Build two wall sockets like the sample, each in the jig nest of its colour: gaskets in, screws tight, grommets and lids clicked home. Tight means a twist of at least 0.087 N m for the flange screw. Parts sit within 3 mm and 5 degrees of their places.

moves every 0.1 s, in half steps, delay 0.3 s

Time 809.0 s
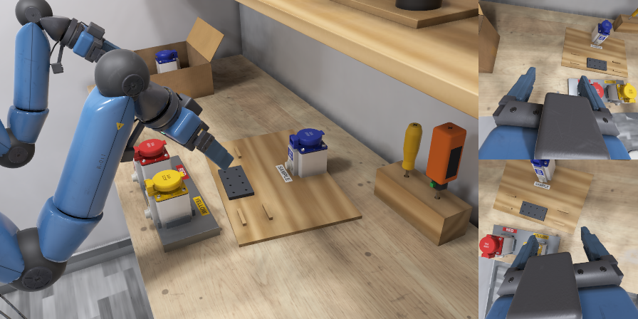C532 R477601414542582539567500426087e408616368 L422589504574565520526500403086e351623469

hold
hold
hold
hold
hold
hold
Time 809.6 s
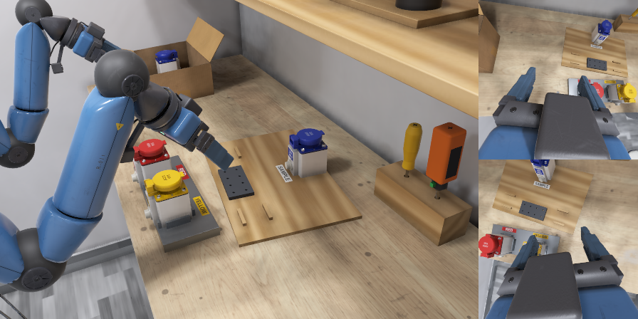C532 R477601414542582539568500426087e408616368 L422589504574565520526500403086e351623469

hold
hold
hold
hold
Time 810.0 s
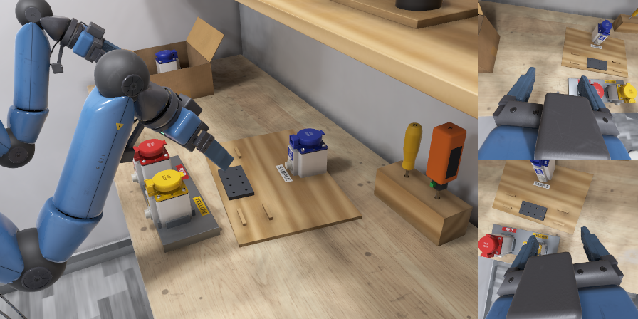C532 R476601414542582539568500426087e408616368 L422589504574565520526500403086e351623469

done
